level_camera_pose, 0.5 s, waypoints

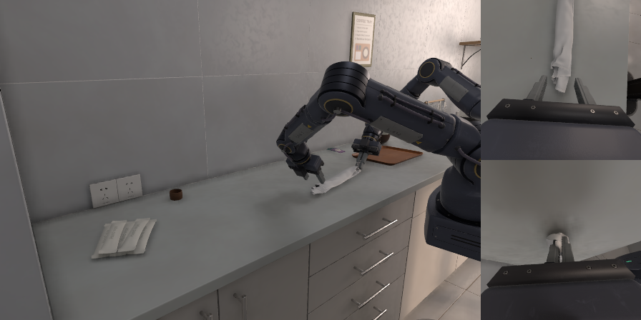R 504 407 1306, -46 74 -49, 75 2 -66, 4. L 248 366 1046, 46 74 49, 73 1 -69, 54. Base. Camera 430, -1 27 96, 100 3 0
R626602577454574451575502434004 L562591511546574549573501431054 B500500500

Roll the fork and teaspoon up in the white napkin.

R626602576454574451575502434019 L562591512546574549573500432054
